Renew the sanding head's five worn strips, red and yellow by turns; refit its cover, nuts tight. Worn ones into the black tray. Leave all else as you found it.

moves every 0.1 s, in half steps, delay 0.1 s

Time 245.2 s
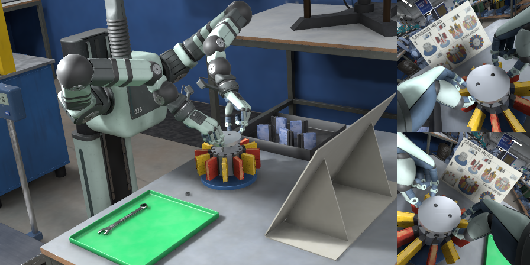C522 R500662636523593529578500437014t512521605i512559605m505537562r492528556e415592605 L516661654477593471421500562015t511480604i512441606m505463563r492472556e528591742

R503508508 L492510495
R503510508 L493510497
R503514508 L492512495
R503516508 L492516495
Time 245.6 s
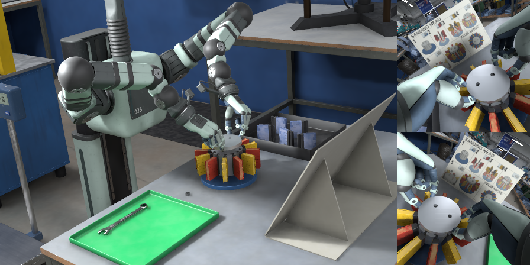C522 R500665636523593529578500438014t512521605i512559605m505537562r492528556e416593604 L516664654477593471421500562015t511480604i512441606m505463563r492472556e528592740

R503514508 L492514495
R503510508 L492512498
R502506511 L492506498
R503502508 L492502495
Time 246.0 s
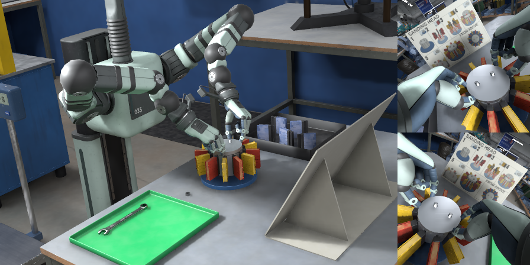C522 R500669635523593529578500438015t512521605i512559605m505537562r492528556e417595603 L515667654477593471421500562015t511480604i512441606m505463563r492472556e529594739

R503500508
L492498495
hold
hold
R499500506 L494496499
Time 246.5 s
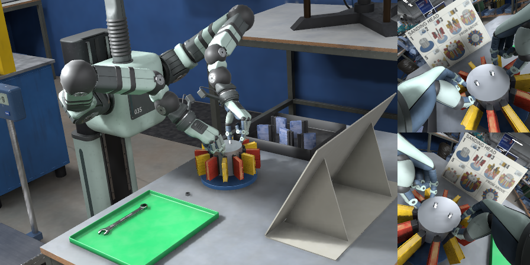C522 R500669636524593529578499438014t512521605i512559605m505537562r492528556e417595603 L515668654477593471421500561015t511480604i512441606m505463563r492472556e529594739

R497498502 L498494501
R492490495 L503488508
R485478488497498502500 L510478515502500499500
R474456474481500515500e485466517 L519458530519500485500
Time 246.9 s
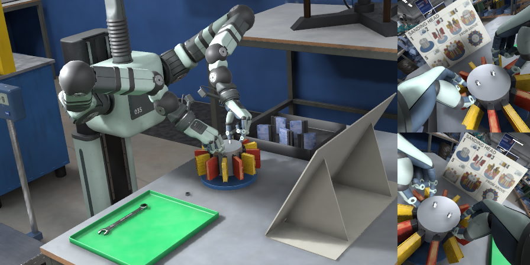C522 R499668635524593529578500438013t513521605i513557605m505537562r492528556e416596603 L516667654477593471421500562015t512480604i513442606m505463563r492472556e529594741

R467440464465500527500e500440540 L529442541536500470500
R468444466460502530500e513436551 L526450540539500468500
R474462471463502528500 L522470534535498473500
R486482483477500517500 L515486519523498483500
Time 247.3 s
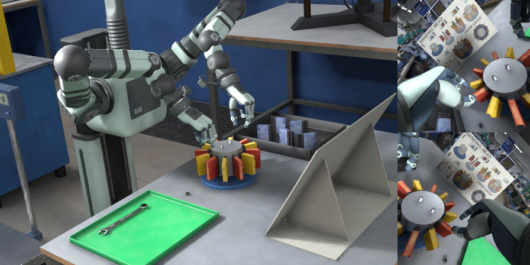C522 R493658628509599510579499438011t514523604i513556605m505537562r492528556e414585609 L522658662493599490422500562014t513479604i513443605m505463563r492472556e522583740

hold
R497498499498500501500
hold
hold
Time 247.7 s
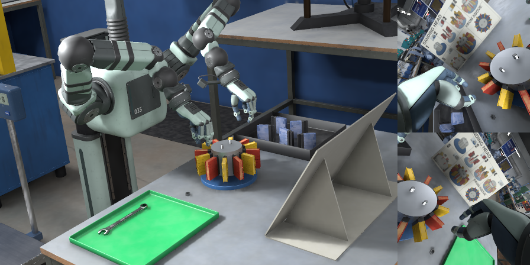C522 R491656624501600500579499438011t514523604i513556605m505537562r492528556e416582613 L524656664500600500421500562014t513479604i513443605m505463563r492472556e518580738

hold
R499500503t500499500i500501500
Rt499492502i499509502
Rt499481502i499519502r500502500
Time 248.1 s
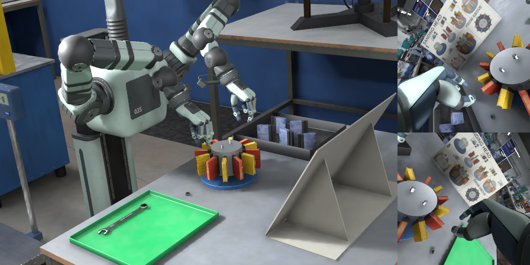C522 R491656625501600500579499438012t514522605i513557605m505537562r492528556e416582613 L524656664500600500421500562014t513479604i513443605m505463563r492472556e518580738

Rt499474500i500527499r500504500
Rt499475497i500523497r500505500
hold
Rr500502500
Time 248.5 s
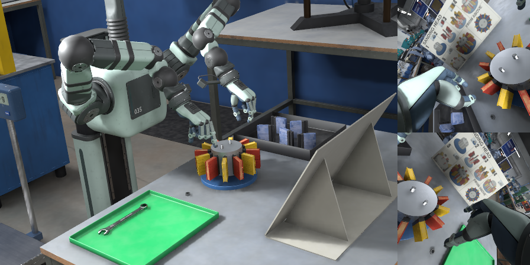C522 R491656625501600500579499438054t513494605i512586605m505537562r492532556e416582613 L524656664500600500421500562014t513479604i513443605m505463563r492472556e518580738

hold
hold
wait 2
R496506500500480500500t500506502i500498501 L508494516
R493514500500456500500t500509500i500494500 L520488535500502500500
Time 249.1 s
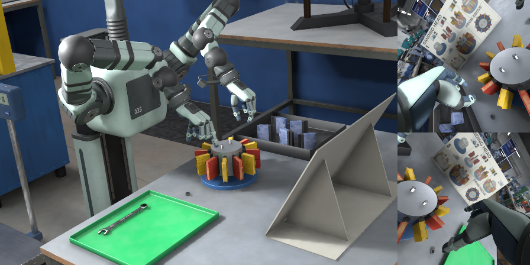C522 R491656625501600500579499438060t512489603i512587604m505537562r492533556e416582613 L524656664500600500421500562014t513479604i513443605m505463563r492472556e518580738

R485524498498430501500t500511495i500491496 L536480556
R480532499498408501500t500512489i500490491 L546474572500502500500e522522593
R480536499497398499500t500511487i500491488 L553470583
R482536497497396499500t501510491i501492490 L555472586500502500500
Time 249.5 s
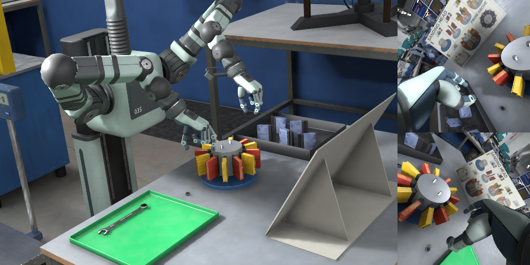C522 R488661625500600500598500482041t513503600i512576601m505537562r492533556e404593602 L531652675500600500422500563014t513479604i513443605m505463563r492472556e521582752

R482536497498396501500t501510496i501491495 L556478588
R480536499498396501500t501510498i501491498e508536483 L553484583500502500500
R480536499499394498500t500505499i500495500 L539500561
R482536497499394498500i501495500 L523514535
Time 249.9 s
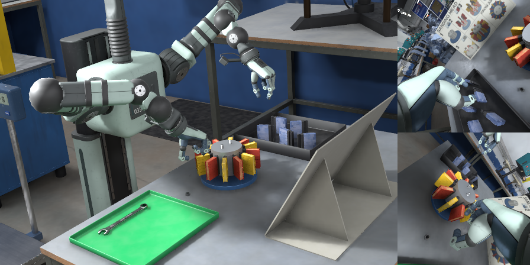C522 R484669624500600499583500556022t514516591i513564592m505537562r492533556e399604597 L543648693500600499423500564014t513479604i513443605m505463563r492472556e522591774

R481536496498396501500i501495500 L507512515502500499500
R480536499498396501500 L500504504
R479538501498396501500t501502500i500498500
R481540500497400499500t501500500
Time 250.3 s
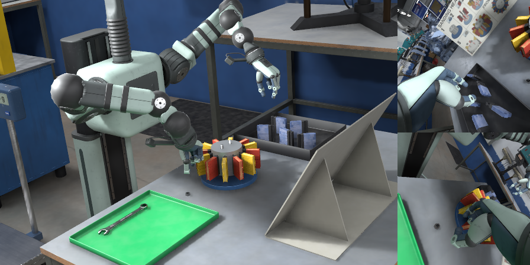C522 R480677623500600500520500598017t513518590i514558591m505537562r492533556e414601599 L546650698500600500423500564014t513479604i513443605m505463563r492472556e523594779

R486546500497422499500t500503500i500496499m500500499r500501499
R490548499500448500500t500502500i499500500m500500501r500501500e573492544
R493538500500474500500i500499500m499500500e545500526
R496522500t500501500i500502500m500500501e521504510
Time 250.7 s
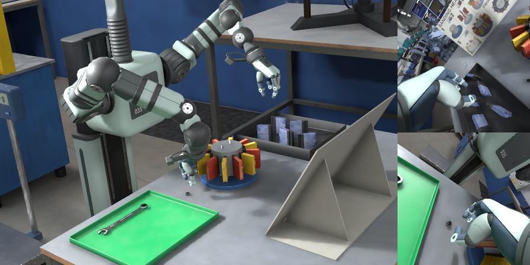C522 R478687623501600500462500593013t514520590i514556591m505537562r492534555e434596609 L546650698500600500423500564014t513479604i513443605m505463563r492472556e523594779

Ri500501500
R497502499r500499500
hold
hold
hold
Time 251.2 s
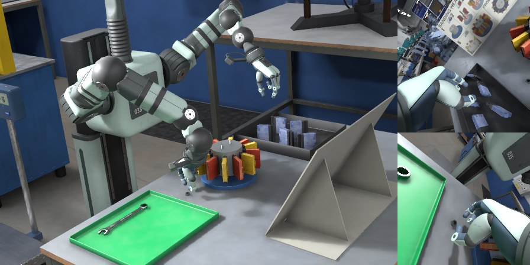C522 R477690623501600500459501591013t514521590i514557591m505537563r492533556e436596611 L546650698500600500423500564014t513479604i513443605m505463563r492472556e523594779

hold
R498498501500498500500
R497500499
L497500499
hold
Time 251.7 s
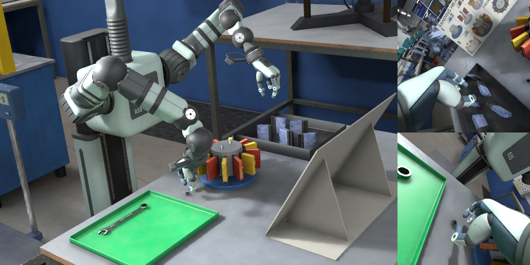C522 R477690623500600500458500591013t514521590i514557591m505537563r492533556e436596611 L546650698500600500423500564014t513479604i513443605m505463563r492472556e523594779

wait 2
R497506499
R496516498
R495524496500498500500
R496524498e515510505
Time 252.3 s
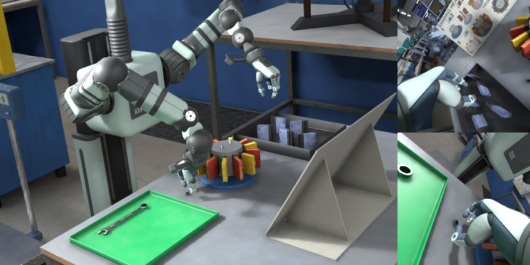C522 R477692623501600500458501591013t514521590i514557591m505537563r492533556e437597610 L546650698500600500423500564014t513479604i513443605m505463563r492472556e523594778

R497518499e513504506
R498512501e509504504
hold
R497502499
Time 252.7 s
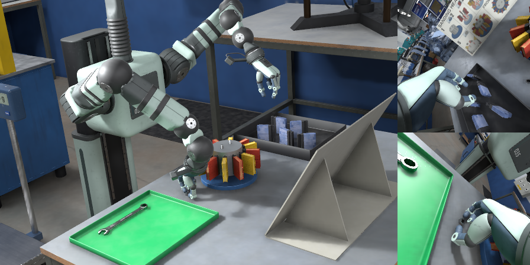C522 R477696622500600500457500591013t514521590i514557591m505537563r492533556e439599611 L546650698500600500423500564014t513479604i513443605m505463563r492472556e523594778

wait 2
Rt500503500i500498501
Rt500505500i500496501
Re506498506
Ri500496501
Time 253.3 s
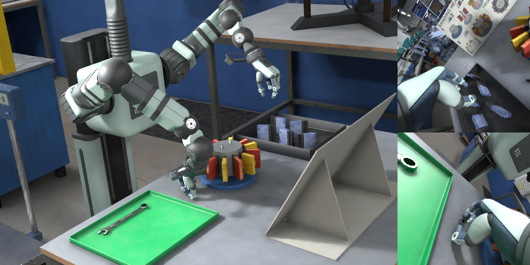C522 R477696622500600500457500590010t514523590i515555591m505537563r492533556e439599611 L546650698500600500423500564014t513479604i513443605m505463563r492472556e523594778

Ri500496501
Rt500502500i500496501
Ri500496501 L497498499
Rt500501500
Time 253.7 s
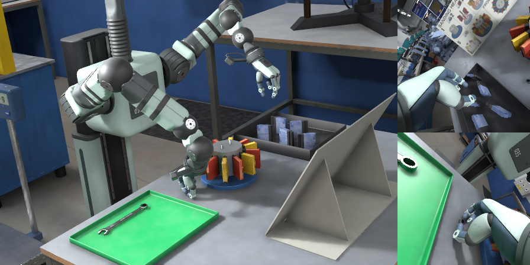C522 R477696622500600500457500590005t514526590i515551591m505537563r492533556e440598612 L546650698500600500423500564014t513479604i513443605m505463563r492472556e523594778

Rt500499500i500500499r500497499
Rt501499499i500500499
Rm500500499
Rr500498500
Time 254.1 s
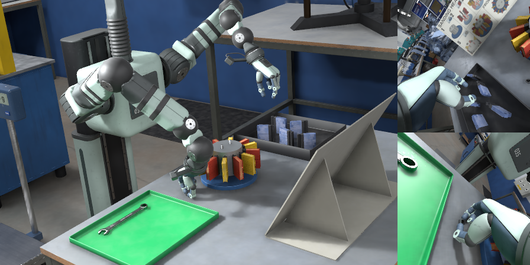C522 R477696622500600500457500591005t514526590i515550591m505537563r492531555e440598612 L546650698500600500423500564014t513479604i513443605m505463563r492472556e523594778

Ri500500501
Rr500498500
Rr500499501
Rr500499501
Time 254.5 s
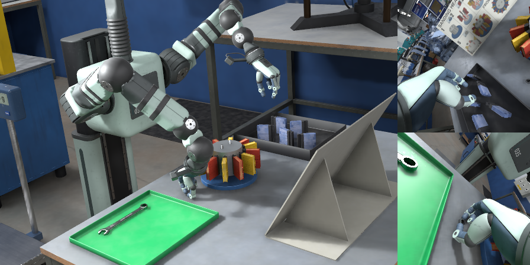C522 R477696622500600500457500591005t515526590i515550591m505537562r492529555e440598612 L546650698500600500423500564014t513479604i513443605m505463563r492472556e523594778

hold
hold
R497490499
R497476499
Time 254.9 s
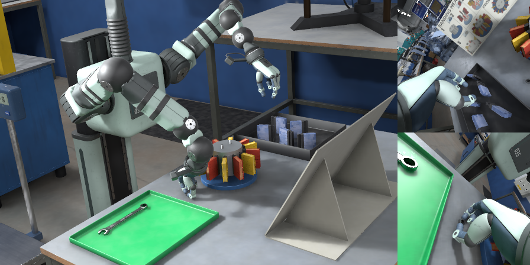C522 R477696622500600500458500591005t515526590i515550591m505537562r492528556e440598612 L546650698500600500423500564014t513479604i513443605m505463563r492472556e523594778

R497456502
R497442502
R497432502
R497428502
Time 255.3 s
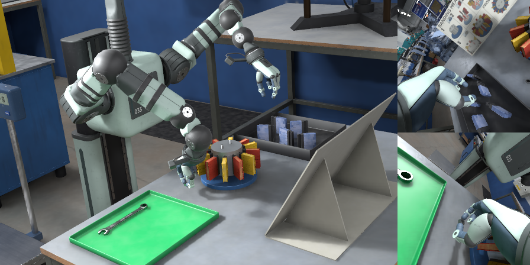C522 R476686622501600500458501591005t515526590i515550592m505537562r492528556e436593613 L546650698500600500423500564014t513479604i513443605m505463563r492472556e523594778

R500416504500496500500
R507406507500490500500
R518406517500478500500
R529414527500466500500
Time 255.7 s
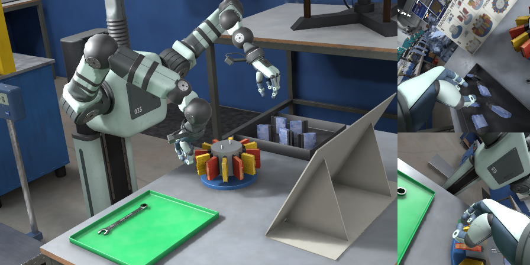C522 R478668623501600500453501588005t515526590i515550592m505537562r492528556e432583619 L546650697500600500423500564014t513479604i513443605m505463563r492472556e523594778

R549438540500446500500
R567464552498430501500e583506582
R575486559498422501500e590530578
R577500557498416501500e593548571
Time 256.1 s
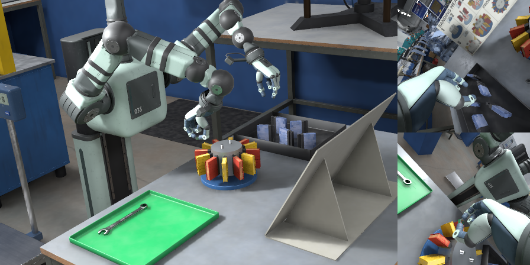C522 R490656632501600500422501563005t515526590i515550592m505537562r492528556e442579633 L546650698500600500423500564014t513479604i513443605m505463563r492472556e523594778

R566524551498428501500e581558555
R545538537500448500500e560556535
R522534519502472499500e534540516
R505520504e515522502
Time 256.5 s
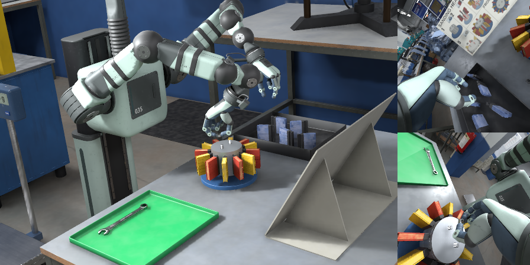C522 R503661642500600499402500519005t515526590i515550592m505537562r492528556e459590646 L546650698500600500423500564014t513479604i513443605m505463563r492472556e523594778

R497510499e505510497
Re503506498
hold
R497498499
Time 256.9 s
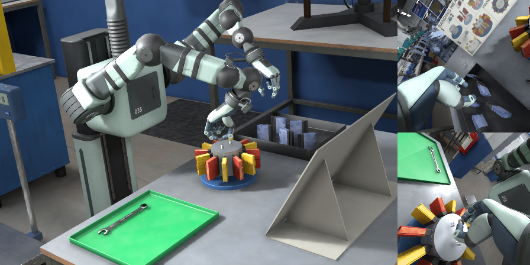C522 R503663642500600500402500518005t515526590i515550592m505537562r492528556e460592646 L546650698500600500423500564014t513479604i513443605m505463563r492472556e523594778

hold
hold
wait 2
R500506496
R501514494
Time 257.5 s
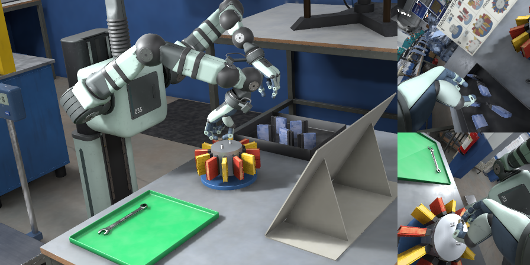C522 R503663642500600500402500518005t515526590i515550592m505537562r492528556e460592646 L546650698500600500423500564014t513479604i513443605m505463563r492472556e523594778

R501514494
R499510498
R497506499
R496506500
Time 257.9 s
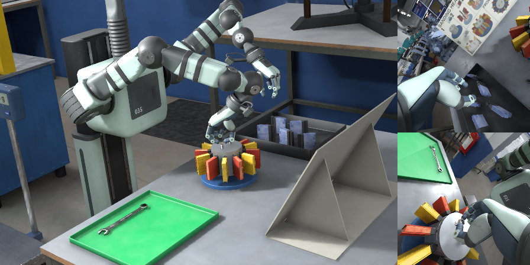C522 R504666641500600500402500518005t515526590i515550592m505537562r492528556e461594646 L546650698500600500423500564014t513479604i513443605m505463563r492472556e523594778

R497504499
R499502498
R498500501
hold
